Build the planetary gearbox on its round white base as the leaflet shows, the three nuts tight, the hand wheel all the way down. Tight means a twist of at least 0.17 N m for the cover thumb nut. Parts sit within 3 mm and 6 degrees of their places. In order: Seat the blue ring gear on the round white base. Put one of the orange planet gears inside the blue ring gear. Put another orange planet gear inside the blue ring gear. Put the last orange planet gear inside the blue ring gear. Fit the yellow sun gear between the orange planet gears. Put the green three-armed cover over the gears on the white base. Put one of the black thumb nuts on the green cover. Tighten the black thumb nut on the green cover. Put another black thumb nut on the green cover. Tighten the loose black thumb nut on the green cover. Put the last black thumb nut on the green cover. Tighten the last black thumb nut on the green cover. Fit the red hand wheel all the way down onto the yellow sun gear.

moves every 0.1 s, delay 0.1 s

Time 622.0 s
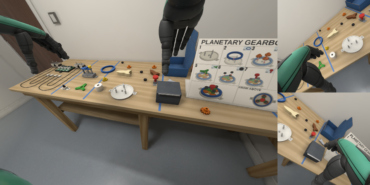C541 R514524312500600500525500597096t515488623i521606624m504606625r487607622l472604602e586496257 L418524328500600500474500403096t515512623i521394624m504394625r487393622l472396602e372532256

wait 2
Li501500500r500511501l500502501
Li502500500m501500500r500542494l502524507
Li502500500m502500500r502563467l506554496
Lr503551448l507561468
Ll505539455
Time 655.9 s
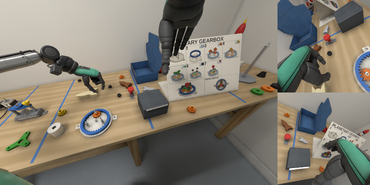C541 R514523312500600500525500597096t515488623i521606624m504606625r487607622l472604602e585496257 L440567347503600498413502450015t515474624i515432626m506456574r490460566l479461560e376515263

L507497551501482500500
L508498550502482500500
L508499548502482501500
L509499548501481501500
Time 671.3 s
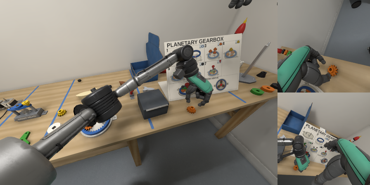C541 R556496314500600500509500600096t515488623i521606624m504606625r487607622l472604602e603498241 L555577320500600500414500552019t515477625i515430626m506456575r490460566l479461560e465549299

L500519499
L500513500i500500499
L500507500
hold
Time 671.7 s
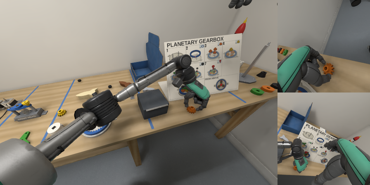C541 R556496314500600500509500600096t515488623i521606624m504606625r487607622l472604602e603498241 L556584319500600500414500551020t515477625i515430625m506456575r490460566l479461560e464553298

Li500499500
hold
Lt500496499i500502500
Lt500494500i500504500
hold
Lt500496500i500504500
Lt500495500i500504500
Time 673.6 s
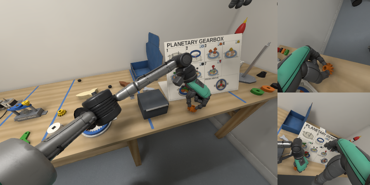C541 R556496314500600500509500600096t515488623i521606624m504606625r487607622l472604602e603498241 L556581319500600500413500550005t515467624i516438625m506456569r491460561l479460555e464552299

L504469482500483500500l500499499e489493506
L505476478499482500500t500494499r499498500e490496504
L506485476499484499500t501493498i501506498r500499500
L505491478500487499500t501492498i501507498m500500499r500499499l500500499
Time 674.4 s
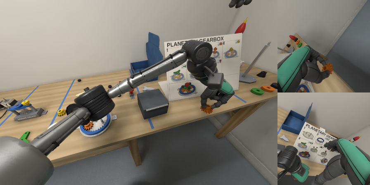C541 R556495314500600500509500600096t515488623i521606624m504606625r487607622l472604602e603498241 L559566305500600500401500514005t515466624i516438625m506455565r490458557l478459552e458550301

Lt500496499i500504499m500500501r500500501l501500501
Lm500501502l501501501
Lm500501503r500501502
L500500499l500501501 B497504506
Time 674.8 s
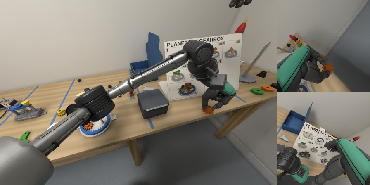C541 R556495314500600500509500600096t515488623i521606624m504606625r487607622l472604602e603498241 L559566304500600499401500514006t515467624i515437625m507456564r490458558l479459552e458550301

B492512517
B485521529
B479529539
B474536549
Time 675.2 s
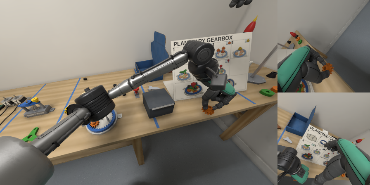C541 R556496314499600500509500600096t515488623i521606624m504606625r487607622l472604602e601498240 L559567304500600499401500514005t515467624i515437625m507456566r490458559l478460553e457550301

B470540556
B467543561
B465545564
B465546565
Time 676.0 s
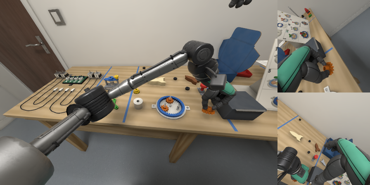C541 R556495314500600500509500600096t515488623i521606624m504606625r487607622l472604602e603498241 L559566304501600499401501514004t515466624i515438625m507456566r490458559l478460553e459550301

B482524534
B489516523
B495508511
hold
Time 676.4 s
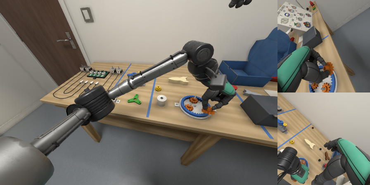C541 R556495314500600500509500600096t515488623i521606624m504606625r487607622l472604602e604498241 L559566304501600499401501514004t515466624i516438625m507456566r490458560l478460553e459550301

hold
hold
hold
hold
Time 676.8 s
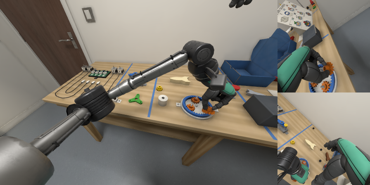C541 R556496314500600500509500600096t515488623i521606624m504606625r487607622l472604602e602498240 L559566304500600499401500514004t515466624i516438625m507456566r490458560l478460553e458550301

hold
hold
L504500504500498500500
L507499509501494500500
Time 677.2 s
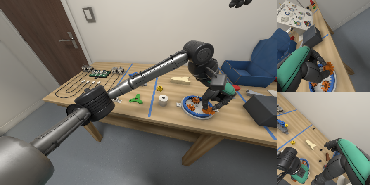C541 R556495314500600500509500600096t515488623i521606624m504606625r487607622l472604602e603498241 L559566304500600499401500514004t515466624i516438625m507456566r490458560l478460553e458550301

L511496513501489500500
L514495516501486500500
L515495518501483500500
L515497519500483500500t501495499i500505499
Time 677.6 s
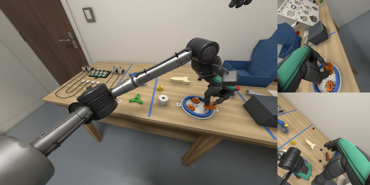C541 R556495314500600500509500600096t515488623i521606624m504606625r487607622l472604602e603498241 L563565309500600500400500500004t515466624i516438625m507456566r490458560l478460553e462548301

L513500517500485500500t501494498i500506498r500500499
L511504514501488500500t501492498i501508498m500499499r500499498l500499499
L507508508501492500500t501494498i501506498m500499498
L502510503t501496499i501504499m500500499
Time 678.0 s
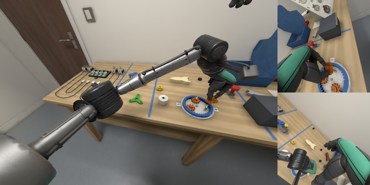C541 R556495314500600500509500600096t515488623i521606624m504606625r487607622l472604602e603498241 L569566316499600500402499478004t515466624i515438625m507456566r490458559l478460553e467545299

Lm500500501r500500501l501500501
L499502500
Lt500496499r500501501
hold
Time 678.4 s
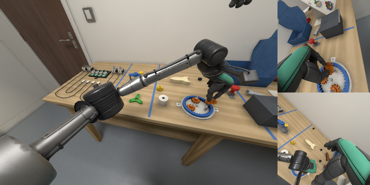C541 R556495314500600500509500600096t515488623i521606624m504606625r487607622l472604602e603498241 L570568317499600500403499475004t516466624i516438625m507456566r490458559l479459553e467546299

L500499500500500499500
L500500501500501497500
L499501502499501496500
L499501502498502495500
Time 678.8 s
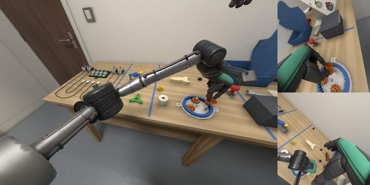C541 R556495314500600500509500600096t515488623i521606624m504606625r487607622l472604602e603498241 L570568318501600500403501476004t515466624i516438625m507456566r490458559l479459554e466547299

L499502502498502495500
L499505501
L499508500499501499500
L500510499
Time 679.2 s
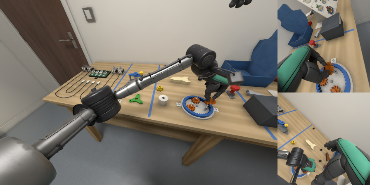C541 R556495314500600500509500600096t515488623i521606624m504606625r487607622l472604602e603498241 L570570318507600498403506477004t515466624i516438625m507456566r490458559l479459554e464550299

L500511499
L500510499
L500509500
L500507500
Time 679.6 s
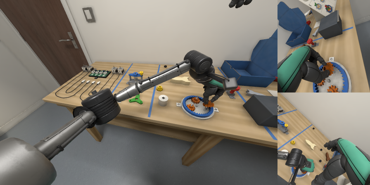C541 R556495314500600500509500600096t515488623i521606624m504606625r487607622l472604602e603498241 L570574318507600497403507478004t515466624i516438625m507456566r490458559l479459554e463552299

L500504500
Lt501494499i500505499
Lt501492498i500506498m500500499r500500499
Lt501491498i501507498r499499498l500500499
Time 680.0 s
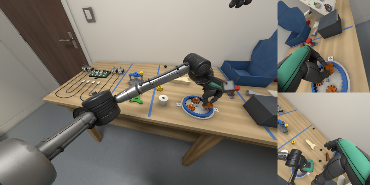C541 R556495314500600500509500600096t515488623i521606624m504606625r487607622l472604602e603498241 L570576318508600497403507478005t515467624i516439625m507456566r490458559l479459554e463553299

Lt501490497i501508498m500500498l500500498
Lt501488496i501509497m500500498r500499498
L501501500l500499499
L501499500501500501500r500499499l500499499
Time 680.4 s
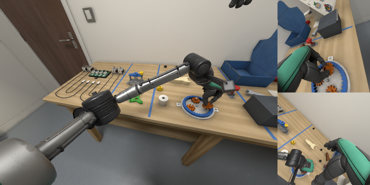C541 R556495314500600500509500600096t515488623i521606624m504606625r487607622l472604602e603498241 L570576318508600497403507478004t516466624i516439625m507456564r490458557l478459552e463553299

L501499499501500502500t501489497m500499499
L501499497501500503500
L501499496501500503500t501493498i501506498r500500499
L501499496501500503500t500496499i500503499m500501501r500501500l501501501
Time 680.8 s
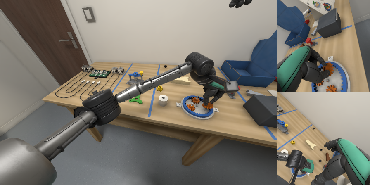C541 R556495314500600500509500600096t515488623i521606624m504606625r487607622l472604602e603498241 L570575317505600498402504478004t515466624i516439625m507455563r490457556l478458551e464552298

L501499496501500503500m500501502r500501502
L501499497501500503500m500501503l501501502
L500500498
hold
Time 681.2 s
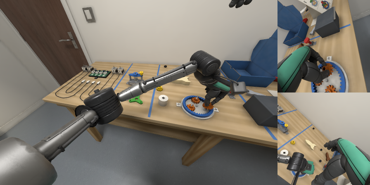C541 R556495314500600500509500600096t515488623i521606624m504606625r487607622l472604602e603498241 L570575316500600500402500478004t515466624i515439625m507456565r490458558l479459552e466551298

hold
hold
L500500499504499501500
L501500498507498501500e498495502
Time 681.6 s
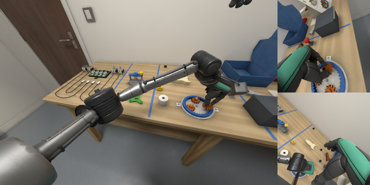C541 R556495314500600500509500600096t515488623i521606624m504606625r487607622l472604602e603498241 L570575316500600500402500478004t515466624i515439625m507456566r490458558l479459553e466551298

L501499497508498501500
L500499497508498502500
L500500498509498502500
L500500498508498501500
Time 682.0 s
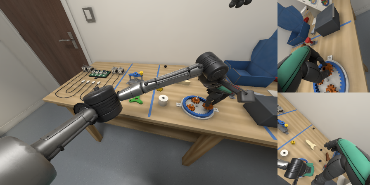C541 R556495314500600500509500600096t515488623i521606624m504606625r487607622l472604602e603498241 L570575316498599511403500476004t515466624i515439625m507456566r490458558l479459553e466549299

L500500499505499501500
L500501499
hold
hold
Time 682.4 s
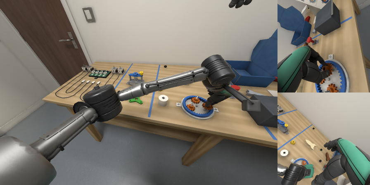C541 R556495314500600500509500600096t515488623i521606624m504606625r487607622l472604602e603498241 L570576315496598518403501474004t515466624i515439625m507456566r490458558l479459553e466548299

hold
L500500499502500500500
L500500499505501501500
L500501499506501501500
L500501499506501501500
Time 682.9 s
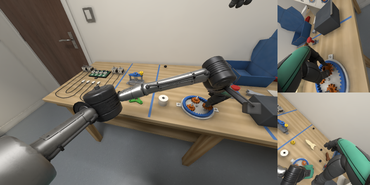C541 R556495314500600500509500600096t515488623i521606624m504606625r487607622l472604602e603498241 L570576315495598521403501474004t515466624i515439625m507456566r490458558l479459553e466548299

L500504499
L500507499
L500510499
L500509500
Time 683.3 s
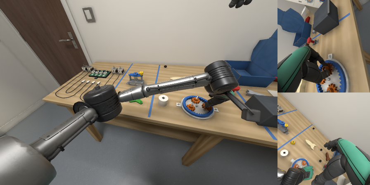C541 R556495314500600500509500600096t515488623i521606624m504606625r487607622l472604602e603498241 L570578315495596527403502475004t515466624i515439625m507456566r490458558l479459553e466549299

hold
hold
hold
L499504500497500499500
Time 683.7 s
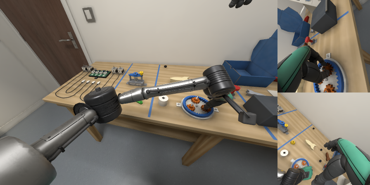C541 R556495314500600500509500600096t515488623i521606624m504606625r487607622l472604602e603498241 L570580315495596527403502475004t515466624i515439625m507456566r490458558l479459553e466550299

L499507501494501499500
L499507501495501500500
L500504501
L500501500499500500500
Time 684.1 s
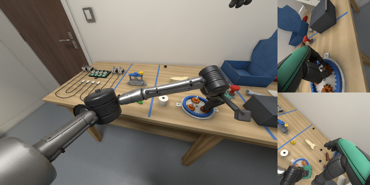C541 R556495314500600500509500600096t515488623i521606624m504606625r487607622l472604602e603498241 L570583315496598521403501476004t515466624i515439625m507456566r490458558l479459553e465551298

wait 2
Lt500497499i500503499m500500501r500500501l500500501
Lt500499500i500501500r500500501l500500501
Lt500501500i500499500m500500499r500500499l500500499
Lt500502500i500499500m500500499r500500499l500500499
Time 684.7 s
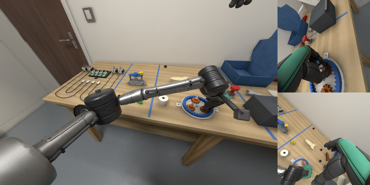C541 R556495314500600500509500600096t515488623i521606624m504606625r487607622l472604602e603498241 L570583315496598520403501476004t515466624i515438625m507456567r490458559l478459554e465551298

Lt500502500i500498500
L500499500t500503500i500497500
Lt500504500i500495500
Li500495500
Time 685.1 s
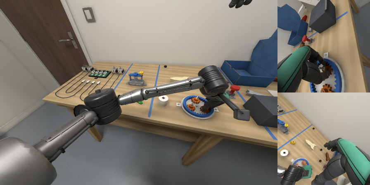C541 R556495314500600500509500600096t515488623i521606624m504606625r487607622l472604602e603498241 L570583315496598520403501476008t515469624i516436625m507456566r490458558l478459553e465551298

Lt500504500i499498500m500500502r500500501l501500501
Lm500500503r500500502
L500498499m500500503l501501502
L500491499r500500502l500500502
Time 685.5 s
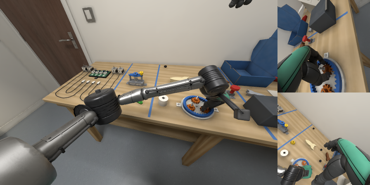C541 R556495314500600500509500600096t515488623i521606624m504606625r487607622l472604602e603498241 L570583315496598520403501476014t515473624i515433625m507456568r490458560l479459554e465551298

L499482500m500500502r500500502l500500502
L496472504500498500500m499500502l500500502
L491468510499496500500t500501500m499500502r500500502e496483506
L480473521497493499500i500500501m499500502l500500502
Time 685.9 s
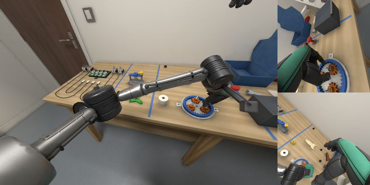C541 R556495314500600500509500600096t515488623i521606624m504606625r487607622l472604602e603498241 L569574316495598520403501474014t515473624i515433625m506456570r490458562l479460556e466548299

L469481531496490499500m500500502r500500502l500500502
L464488536496488498500m500500502
L463492537495487498500m500500502r500501502
L464495537495486498500m500500502l500501501
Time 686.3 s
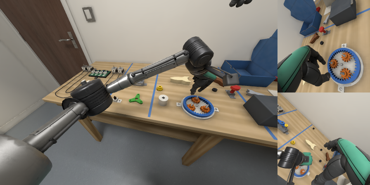C541 R556495314500600500509500600096t515488623i521606624m504606625r487607622l472604602e603498241 L556566329495599514408501460015t515474624i515432626m506457572r490458564l478460558e458545302

L464497536495486498500m500500502
L464499536496486498500r500501501
L463501537496487498500l501500501e477498501
L463503537496487498500
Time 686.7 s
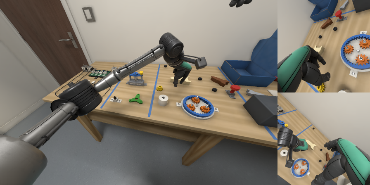C541 R556495314500600500509500600096t515488623i521606624m504606625r487607622l472604602e602498241 L541566345497600506418501442015t515474624i515432626m506457574r490460566l478461559e448546304

L464505536497488498500
L469511530497490498500
L477513523498493498500
L488515512
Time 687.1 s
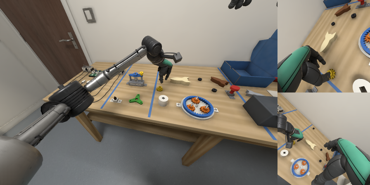C541 R556496314500600500509500600096t515488623i521606624m504606625r487607622l472604602e603498241 L527569359500600500429500430015t515474624i515432626m506457574r490460566l479461560e440547304

L496513503
hold
L500502499
hold
